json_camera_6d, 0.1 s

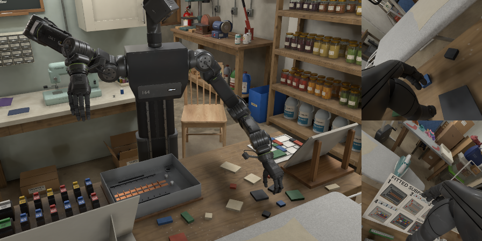R -296 -30 1018, 3 91 41, 22 39 -89, 81, tips 13 -10 103, 18 89 104, 3 90 105, -11 90 102, -24 88 86. L 364 274 1300, 3 91 41, -53 -34 78, 38, tips 13 -14 104, 20 -64 106, 6 -64 105, -8 -33 55, -18 -32 50. Base. Camera 837, -3 -91 -41
{"right": {"position": [-0.296, -0.030, 1.018], "rotation": [0.976, -0.116, 0.186, 0.217, 0.391, -0.895], "gripper": 0.081, "thumb": [0.013, -0.010, 0.103], "index": [0.018, 0.089, 0.104], "middle": [0.003, 0.090, 0.105], "ring": [-0.011, 0.090, 0.102], "little": [-0.024, 0.088, 0.086]}, "left": {"position": [0.364, 0.274, 1.300], "rotation": [-0.846, 0.242, -0.475, -0.532, -0.338, 0.776], "gripper": 0.038, "thumb": [0.013, -0.014, 0.104], "index": [0.020, -0.064, 0.106], "middle": [0.006, -0.064, 0.105], "ring": [-0.008, -0.033, 0.055], "little": [-0.018, -0.032, 0.050]}, "base": [0.000, 0.000, 0.000]}

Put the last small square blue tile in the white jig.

{"right": {"position": [-0.296, -0.030, 1.018], "rotation": [0.976, -0.117, 0.186, 0.217, 0.392, -0.894], "gripper": 0.081, "thumb": [0.013, -0.010, 0.103], "index": [0.018, 0.089, 0.104], "middle": [0.003, 0.090, 0.105], "ring": [-0.011, 0.090, 0.102], "little": [-0.024, 0.088, 0.086]}, "left": {"position": [0.387, 0.294, 1.268], "rotation": [-0.905, 0.200, -0.376, -0.425, -0.355, 0.833], "gripper": 0.038, "thumb": [0.013, -0.015, 0.105], "index": [0.020, -0.065, 0.106], "middle": [0.006, -0.064, 0.106], "ring": [-0.008, -0.033, 0.055], "little": [-0.017, -0.032, 0.050]}, "base": [0.000, 0.000, 0.000]}
